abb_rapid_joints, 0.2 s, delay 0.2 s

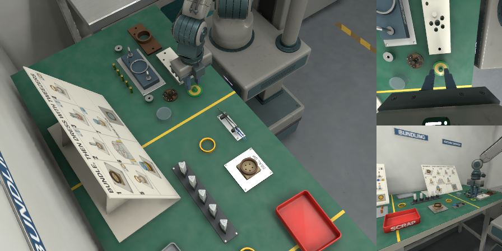R joints -49 0 -18 132 0 48 121, 337 165 43, 0 -1 -100, -100 -1 0, 24. Torso joints 345. Camera 697 757 980, -25 -44 -86, -83 56 -5
MoveAbsJ [-48.7,0.3,-17.7,132.4,-0.4,47.5,120.9], vmax, fine, tool0;
g_MoveTo 23.6;
Set_torso [345.4];

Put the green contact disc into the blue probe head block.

MoveAbsJ [-49.0,0.4,-17.3,133.2,-0.3,46.6,121.6], vmax, fine, tool0;
